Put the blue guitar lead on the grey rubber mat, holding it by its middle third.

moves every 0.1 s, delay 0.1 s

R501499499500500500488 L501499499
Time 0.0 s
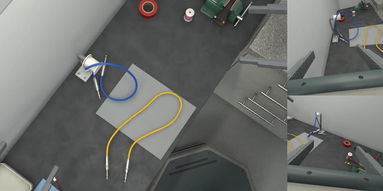C580 R569683320409537520522500598128e704626279 L435690243532547582590512458128e442651108

R498500498
R492500497501501499488
R482501493502501498500
R472502490503502496487
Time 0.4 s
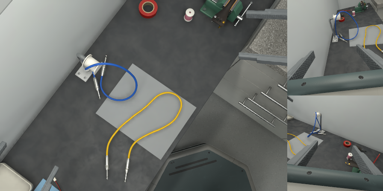C580 R568683320410537521522499598104e704627280 L435690243532547582590512458128e442651108

R460503486503503494500
R449503483504505493488
R440502481505506493500
R435502479506506494488
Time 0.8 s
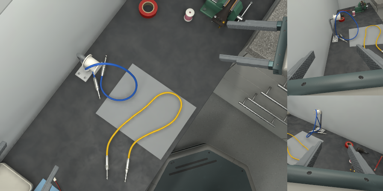C580 R553684316414544526525494596079e696634291 L435689243532547582590512458128e442651108

R434502478506506494500
R434502478506505493488
R434502477506505492500
R434503477506506492491
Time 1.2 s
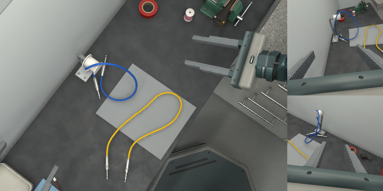C580 R531686309420549534531485594055e669632305 L435690243532547582590512458128e442651108

R434504477506506492500
R435503478506506492500
R440503480506505493500
R448502481505504494500
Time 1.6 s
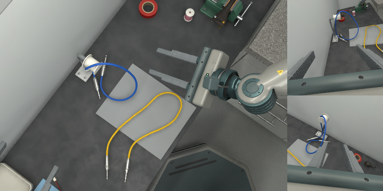C580 R509687303427554542535476591046e635622307 L434690243532547582590512458128e442651108

R460502485504504495500
R472501489503503496500
R483500493
hold
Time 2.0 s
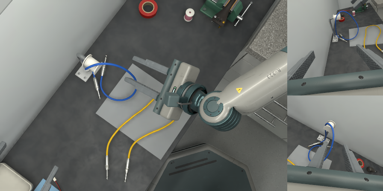C580 R496688298433556548537470588046e613617301 L434690243532547582590512458128e442651108

R498499498
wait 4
R502499499
R503498499
hold
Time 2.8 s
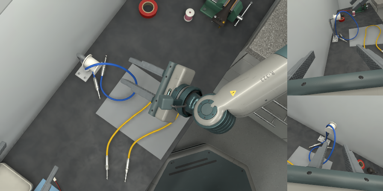C580 R494688297433557548537469588046e609616300 L435690243532547582590512458128e442651108

hold
hold
R501499500500500500497
R498501501
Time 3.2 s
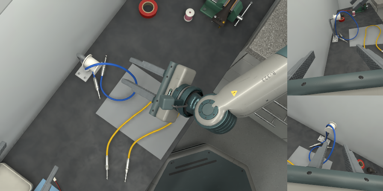C580 R494688297433557548537469588046e610616300 L435690243532547582590512458128e442651108

R495504504
R489509507
R484514511
R480517513
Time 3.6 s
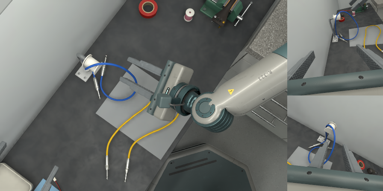C580 R493689299433557548537469588043e608617301 L435690243532547582590512458128e442651108

R479517513501499501497
R483514511
R489510508
R494505504
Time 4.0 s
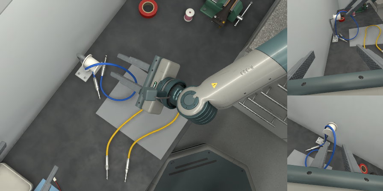C580 R486695303433556548537469588040e603623302 L434690243532547582590512458128e442651108

hold
hold
R501499499500500500460
hold
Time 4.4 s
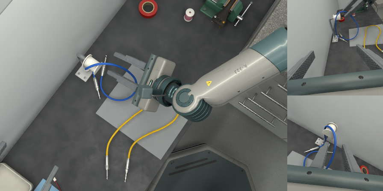C580 R484697304432556548537469588040e602625303 L435690243532547582590512458128e442651108

hold
hold
hold
hold
R501495498500501500500
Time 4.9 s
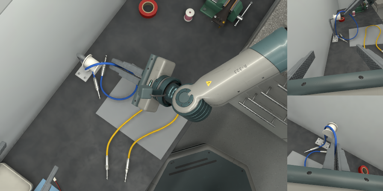C580 R484697304432556548536469588005e602625303 L435690243532547582590512458128e442651108

R501490496500502500500
R500482492500503499500
R500475488500504499500
R499465483500506498500
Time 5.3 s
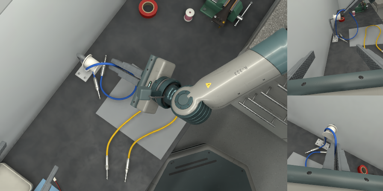C580 R484693303434557549538469587005e601623301 L435690243532547582590512458128e442651108

R499457479499508498500
R499448474499510497500
R500444470499511497500
R502442466500511496500
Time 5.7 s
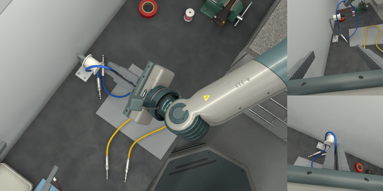C580 R483679296440559554545469584005e598612293 L435690243532547582590512458128e442651108

R504442463499511497500
R507445460499511497500
R510449458499511497500
R513457456500510497500
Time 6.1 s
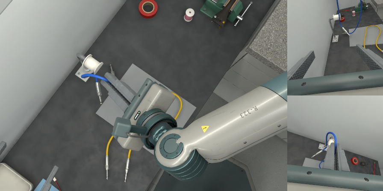C580 R484661285450561561554468578005e594599279 L435690243532547582590512458128e442651108

R516466455500509497500
R517475457499508497500
R518484461499507497500
R517491467499505498500e496487475
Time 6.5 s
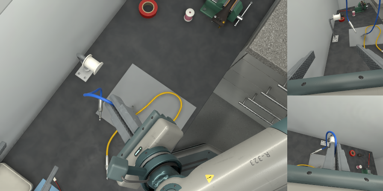C580 R488650270458563565561466572005e591590266 L435690243532547582590512458128e442651108

R515497473e497490480
R512501480500502499500
R509502486
hold
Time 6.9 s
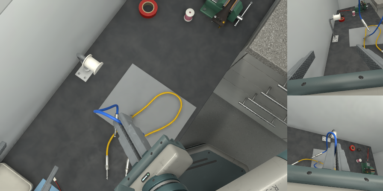C580 R492649262462564566563465570005e591586259 L435690243532547582590512458128e442651108

hold
hold
R502499499
hold
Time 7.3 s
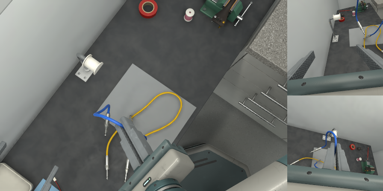C580 R493650261462565566563465570005e591586258 L435690243532547582590512458128e442651108

hold
hold
R503502498
R505507498
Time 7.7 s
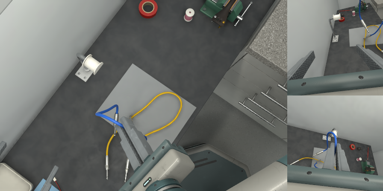C580 R493650261462565566563465570005e591586258 L435690243532547582590512458128e442651108

R508515496
R511522496499500500500
R513531497499499499500
R514539500498498499500
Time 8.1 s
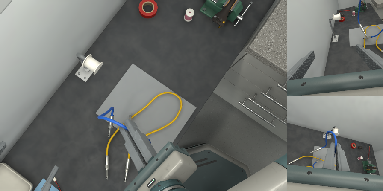C580 R495655260462565566563466570005e590586258 L435690243532547582590512458128e442651108

R513545505498497498500e494511514
R511548512498497498500
R506549519498496497500
R503550526498495497500
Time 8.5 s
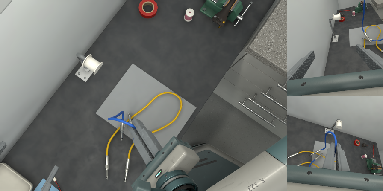C580 R499670262461567564560466572005e589590263 L435690243532547582590512458128e442651108

R501550531498495496500
R501550533498495497500
R502549532499497496500
R505550531499499496500
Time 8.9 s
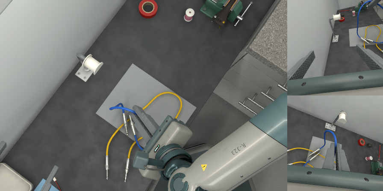C580 R499687272461570560554465576005e587598273 L434690243532547582590512458128e442651108

R507550529498503496500
R510550527498505496500e487527517
R512550526498507496500e485527514
R513549525498508496500
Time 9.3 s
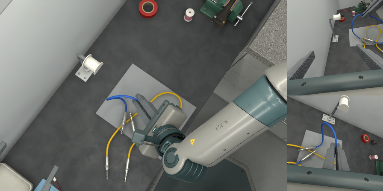C580 R501704282466573559555464576005e584607281 L435690243532547582590512458128e442651108

R513548524498509496500
R513546523498509496500
R511540520498508497500
R510533516499506497500
